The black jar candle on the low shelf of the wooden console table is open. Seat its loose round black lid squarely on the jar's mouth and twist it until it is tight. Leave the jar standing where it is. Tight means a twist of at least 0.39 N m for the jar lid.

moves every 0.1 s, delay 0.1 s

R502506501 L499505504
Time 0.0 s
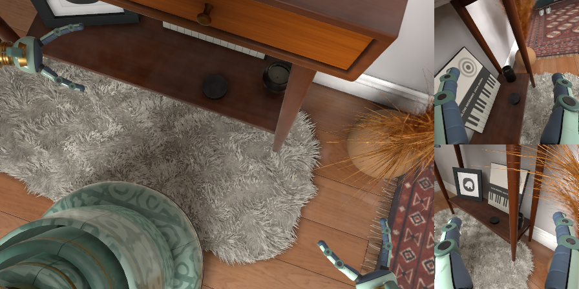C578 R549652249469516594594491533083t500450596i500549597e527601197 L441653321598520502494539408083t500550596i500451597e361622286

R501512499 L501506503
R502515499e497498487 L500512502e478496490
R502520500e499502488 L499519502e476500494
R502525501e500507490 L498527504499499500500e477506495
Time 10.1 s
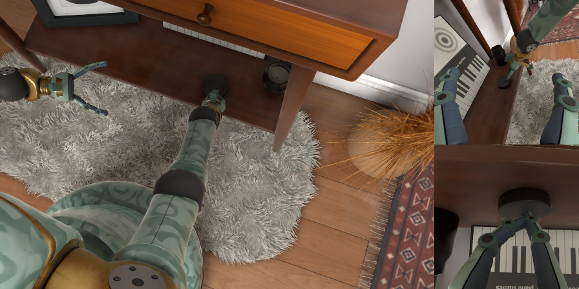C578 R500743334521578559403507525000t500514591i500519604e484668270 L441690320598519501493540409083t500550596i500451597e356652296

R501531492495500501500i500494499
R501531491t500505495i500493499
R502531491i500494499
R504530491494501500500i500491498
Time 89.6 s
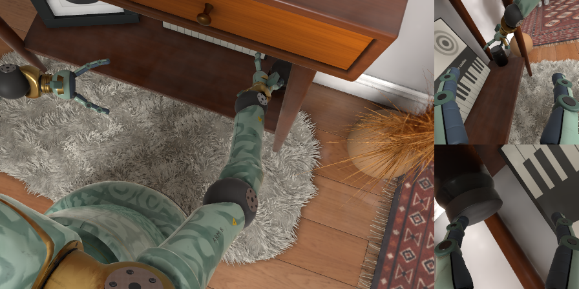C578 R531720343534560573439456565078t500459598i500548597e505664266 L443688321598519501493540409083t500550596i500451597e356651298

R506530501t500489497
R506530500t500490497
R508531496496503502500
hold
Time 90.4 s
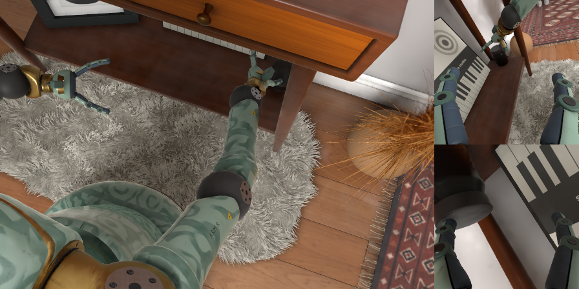C578 R528719346535559573437458565083t500447594i500548597e503663269 L443688321598520501493540409083t500550596i500451597e357651298

R516529490t500506503
R517527489t500506502
R518526489496504502500t500506502
R518524489t500506502
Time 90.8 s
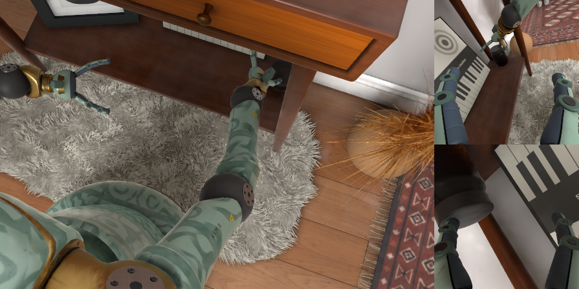C578 R528719346534559573437456564083t500451596i500548597e504664268 L443688321598520501493540409083t500550596i500451597e356651298

R520523488495505500500t500501500
R519524489495505500500t500499500
R519524490495505500500
R519524490495505500500
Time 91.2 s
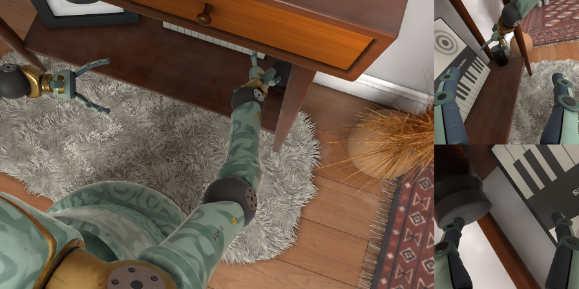C578 R528718345533558574439453564083t500453597i500548597e505664266 L443688321598520501493540409083t500550596i500451597e356651298

R519524490495506501500t500499500 L500504502
R519525491495507502500
R520525491495508502500
R520525490495509502500
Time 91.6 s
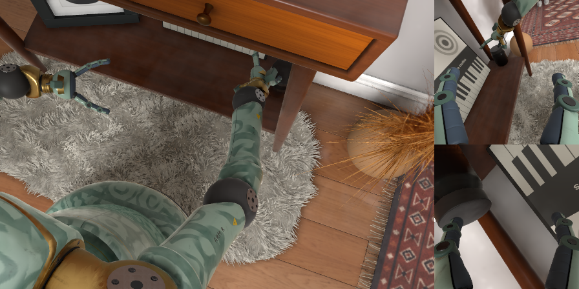C578 R529717346533558574442450565083t500452597i500548597e505664266 L443688321598520501493540409083t500550596i500451597e356651298

R520525489496509502500
R519526489496508502500
R519526490495508503500
R519527490495508503500
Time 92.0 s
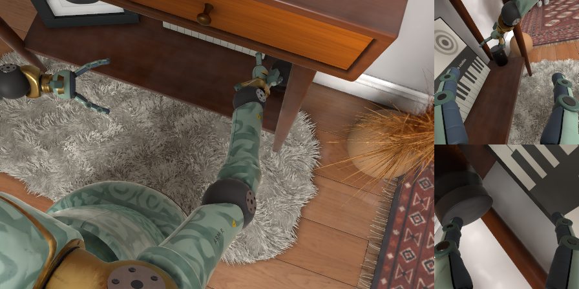C578 R530717345535557574449446567083t500452597i500548597e504665266 L443688321598520501493540409083t500550596i500451597e356651298

R518527489495507502500
R518527489494507501500
R517528489494506501500
hold
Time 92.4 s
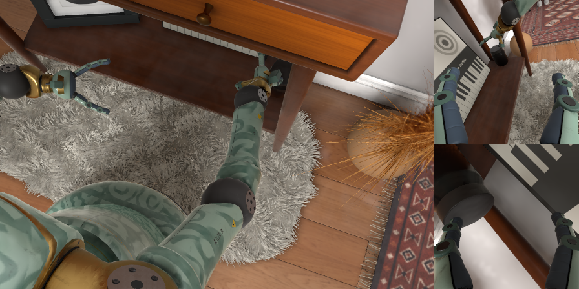C578 R531717345536558573454443568083t500452597i500548597e504665266 L443688321598520501493540409083t500550596i500451597e356651298

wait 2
R517527490
hold
R516530489
R515533488
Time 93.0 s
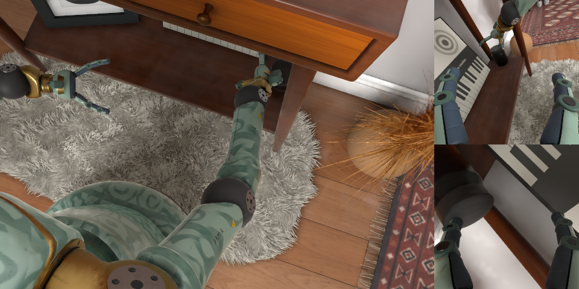C578 R531717345536558573455442568083t500452597i500548597e504664266 L443688321598520501493540409083t500550596i500451597e356651298

R512535490
R510537492492505499500
R506538496t500497499
R518532487493504500500t500493498 L502504503
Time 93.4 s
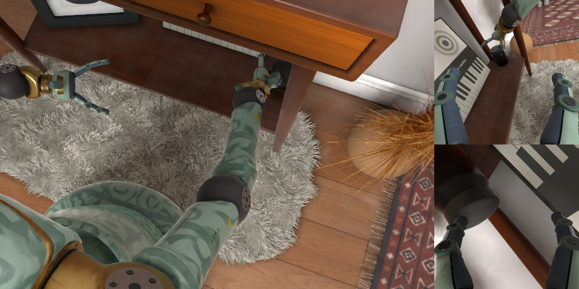C578 R531718344539559571454445570079t500458598i500548597e502664268 L443688320598519501493540409083t500550596i500451597e356651298

R519534487492505500500t500491497
Rt500484496
Rt500483495
R514531490t500480494 L501503502
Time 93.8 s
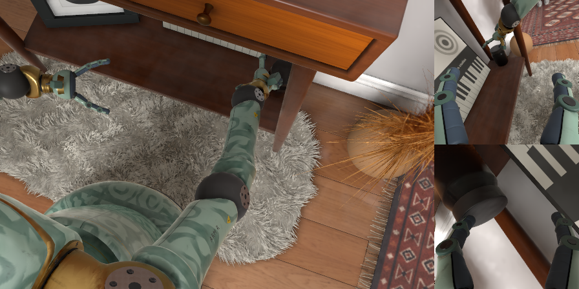C578 R532720343542561567455450574073t500463599i500548597e502664268 L443688321598520501493540409083t500550596i500451597e356651298

Rt500479493
R514530491496503502500t500478492
R514527492497502503500t500477491
R514526492498502503500t500478490
